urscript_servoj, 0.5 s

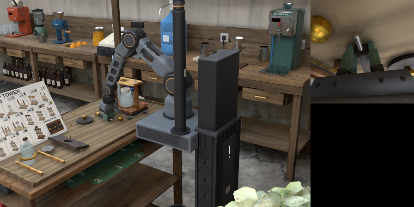R joints -6 44 109 -9 17 24, 518 37 28, 18 -3 -98, 17 98 0, 25. Torso joints 575. Base. Camera -904 1451 833, 57 -75 -34, -80 -60 -4
servoj([-0.0985, 0.7726, 1.9040, -0.1561, 0.2938, 0.4196])
rq_move(188)
set_torso([0.575])
set_base([0.000, 0.000, 0.0000])

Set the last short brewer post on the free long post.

servoj([-0.0933, 0.7340, 1.9048, -0.1030, 0.3458, 0.3458])
rq_move(255)
set_base([0.000, 0.000, -0.0002])
